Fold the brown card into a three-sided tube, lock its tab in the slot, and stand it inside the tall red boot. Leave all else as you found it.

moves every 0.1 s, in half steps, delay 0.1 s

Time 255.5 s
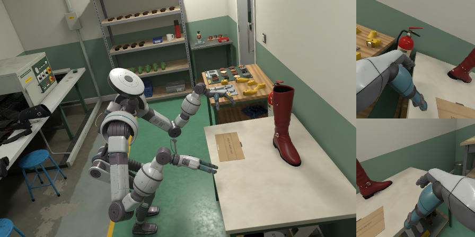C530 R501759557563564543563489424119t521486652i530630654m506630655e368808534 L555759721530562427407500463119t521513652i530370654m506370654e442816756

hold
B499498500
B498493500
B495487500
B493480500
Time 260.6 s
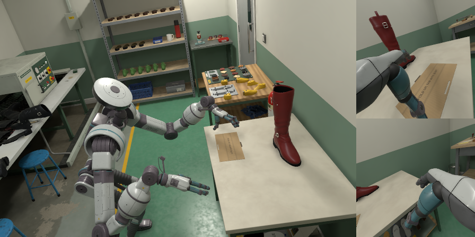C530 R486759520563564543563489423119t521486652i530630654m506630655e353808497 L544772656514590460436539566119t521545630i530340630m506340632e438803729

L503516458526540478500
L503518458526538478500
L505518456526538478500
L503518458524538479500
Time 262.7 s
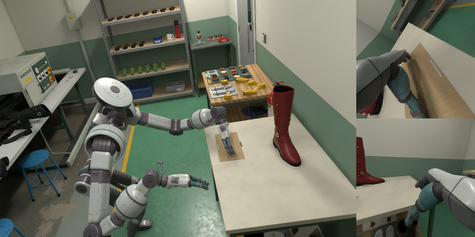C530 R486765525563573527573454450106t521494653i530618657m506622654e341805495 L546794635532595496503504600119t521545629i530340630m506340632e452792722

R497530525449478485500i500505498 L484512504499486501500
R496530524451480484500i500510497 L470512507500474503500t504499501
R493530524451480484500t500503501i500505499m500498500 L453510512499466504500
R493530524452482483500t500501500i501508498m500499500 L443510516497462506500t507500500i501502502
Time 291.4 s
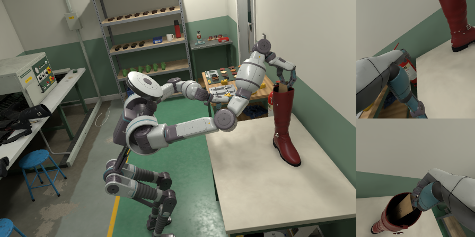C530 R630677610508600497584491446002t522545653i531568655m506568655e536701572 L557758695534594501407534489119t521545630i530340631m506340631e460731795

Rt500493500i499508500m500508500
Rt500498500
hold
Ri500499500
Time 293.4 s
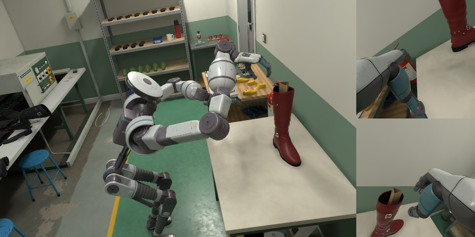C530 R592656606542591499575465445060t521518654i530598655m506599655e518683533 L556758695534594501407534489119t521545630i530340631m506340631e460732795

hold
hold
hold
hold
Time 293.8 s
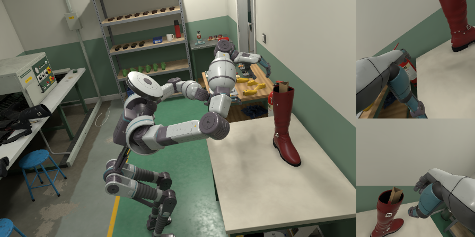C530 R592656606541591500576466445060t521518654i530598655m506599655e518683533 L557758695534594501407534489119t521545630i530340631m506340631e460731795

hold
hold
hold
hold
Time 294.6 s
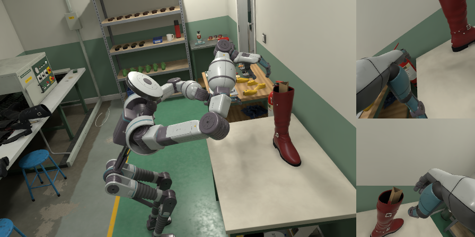C530 R592656606541591500576466445060t521518654i530598655m506599655e518683533 L557758695534594501407534489119t521545630i530340631m506340631e460731795

done
